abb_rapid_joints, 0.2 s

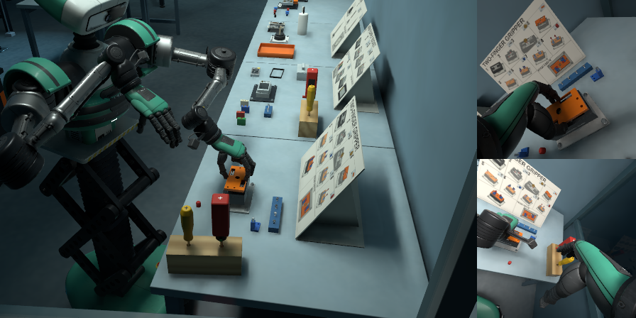R joints 87 57 -54 141 -107 105 -106, 358 -138 300, 0 0 -100, 100 1 0, 96, tips 15 -12 123, 21 106 124, 4 106 125, -13 107 122, -28 104 102. L joints 82 31 -94 111 34 -92 99, 491 50 88, 10 5 -99, -96 -27 -11, 50, tips 15 -16 124, 23 -79 125, 7 -81 125, -10 -42 56, -22 -38 54. Torso joints 298. Base. Camera 975 -943 883, -36 75 -55, 90 43 0
T_ROB_R: MoveAbsJ [86.5,56.7,-53.5,140.9,-106.7,105.5,-106.1], vmax, fine, tool0;
T_ROB_R: g_MoveTo 96.0;
T_ROB_R: Set_thumb [15.0,-12.0,123.1];
T_ROB_R: Set_index [21.1,105.7,124.2];
T_ROB_R: Set_middle [4.0,106.3,125.3];
T_ROB_R: Set_ring [-12.5,106.7,121.6];
T_ROB_R: Set_little [-28.1,104.4,102.2];
T_ROB_L: MoveAbsJ [81.9,30.7,-94.2,111.0,33.9,-91.5,98.6], vmax, fine, tool0;
T_ROB_L: g_MoveTo 49.7;
T_ROB_L: Set_thumb [14.8,-15.5,124.3];
T_ROB_L: Set_index [23.1,-79.1,125.2];
T_ROB_L: Set_middle [6.8,-81.4,125.3];
T_ROB_L: Set_ring [-10.0,-41.9,56.4];
T_ROB_L: Set_little [-21.5,-38.2,54.0];
Set_torso [298.5];
Set_base [0.0,0.0,0.0];

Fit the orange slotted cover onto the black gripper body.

T_ROB_R: MoveAbsJ [86.5,56.7,-53.6,140.8,-106.7,105.4,-106.2], vmax, fine, tool0;
T_ROB_L: MoveAbsJ [81.7,30.6,-94.4,111.0,33.7,-91.5,98.8], vmax, fine, tool0;
T_ROB_L: g_MoveTo 34.9;
T_ROB_L: Set_thumb [15.3,-29.0,122.6];
T_ROB_L: Set_index [23.2,-73.3,124.5];
T_ROB_L: Set_middle [6.6,-71.9,123.2];
T_ROB_L: Set_ring [-10.4,-41.2,56.6];
T_ROB_L: Set_little [-20.9,-38.4,54.1];
Set_base [-0.1,0.0,0.0];
